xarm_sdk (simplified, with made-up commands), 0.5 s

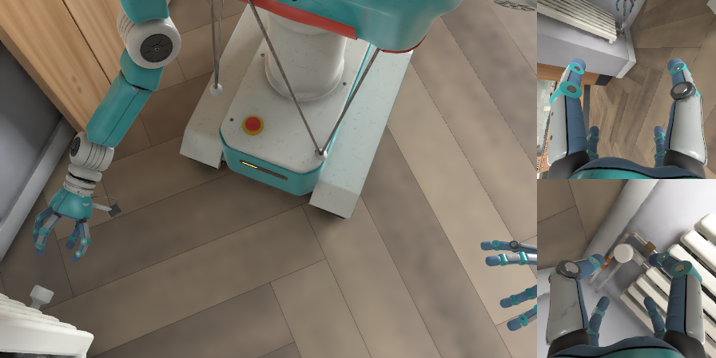R 568 -328 202, 92 -3 -39, 38 -11 92, 80, tips 0 -46 123, 47 0 123, 0 47 123, -46 0 123. L 356 468 414, 51 -76 -40, -85 -36 -39, 126, tips 0 73 123, 73 0 123, 0 -73 123, -73 0 123. Camera 615 174 1295, -30 -13 -94, -38 93 -1
right.set_servo_cartesian([568.1, -328.4, 202.2, 112.9, -5.1, 85.9])
right.set_gripper_position(537)
right.move_thumb(0.0, -46.4, 123.1)
right.move_index(46.7, 0.0, 123.0)
right.move_middle(0.0, 46.7, 123.0)
right.move_ring(-46.1, 0.0, 122.9)
left.set_servo_cartesian([356.0, 468.1, 414.4, -135.8, -56.4, -105.8])
left.set_gripper_position(850)
left.move_thumb(0.0, 72.7, 123.1)
left.move_index(72.8, 0.0, 123.1)
left.move_middle(0.0, -72.8, 123.1)
left.move_ring(-72.8, 0.0, 123.1)

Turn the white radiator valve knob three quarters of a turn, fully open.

right.set_servo_cartesian([570.4, -327.7, 159.3, 112.9, -5.2, 85.8])
right.set_gripper_position(540)
right.move_thumb(0.0, -47.1, 123.0)
right.move_index(47.2, 0.0, 122.9)
right.move_middle(0.0, 47.2, 122.9)
right.move_ring(-46.2, 0.0, 122.9)
left.set_servo_cartesian([356.6, 468.0, 371.1, -135.7, -56.4, -105.9])
